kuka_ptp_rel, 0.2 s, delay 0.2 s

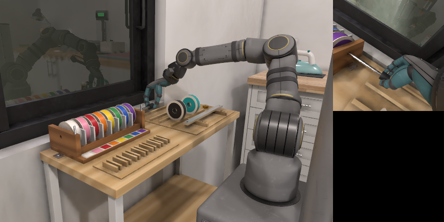R joints -99 -47 -100 97 -32 40 5, 540 -102 36, 0 31 -95, 100 0 0, 19, tips 13 23 105, 18 55 106, 3 54 106. Torso joints 424. Base. Camera -76 667 322, 55 -78 -30, -81 -58 2

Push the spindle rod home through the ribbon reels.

PTP_REL {A1 -1.06, A2 2.57, A3 0.25, A4 2.41, A5 0.29, A6 -2.02, A7 3.14}
GRIP(1.7)
SET_thumb({thumb_x 1.9, thumb_y 16.9, thumb_z -4.4})
SET_index({index_x 0.1, index_y -8.5, index_z -1.9})
SET_middle({middle_x 0.5, middle_y -5.1, middle_z -1.3})
